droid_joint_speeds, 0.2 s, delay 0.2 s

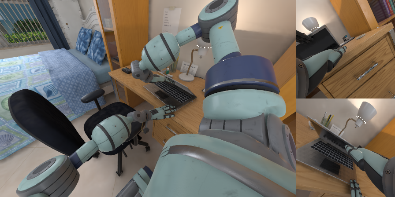R joints -43 130 24 117 84 -98 156, 418 -460 845, -5 -20 -98, -25 -95 20, 28, tips 55 104 74, 27 142 98, 4 151 106, -17 142 101. L joints 59 -21 -94 61 103 -28 -46, 304 -400 696, -17 -42 -89, 19 87 -45, 28, tips 56 -104 74, 26 -142 99, 4 -152 102, -18 -145 98. Torso joints 252. Camera 106 -58 1206, 53 -54 -65, -70 -71 1

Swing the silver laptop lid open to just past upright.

[0.74, -0.15, -0.54, -0.10, 0.02, 0.09, -0.49, 0.66, 0.000, 0.000, 0.000, 0.000, 0.004, -0.011, 0.001, 0.000, -0.005, 0.000, 0.000, 0.000, 0.01, 0.00, 0.00, 0.01, 0.00, 0.00, 0.01, 0.86, 0.000, 0.000, 0.000, 0.004, -0.003, -0.007, 0.003, -0.005, -0.003, 0.000, 0.000, 0.000, -0.003]
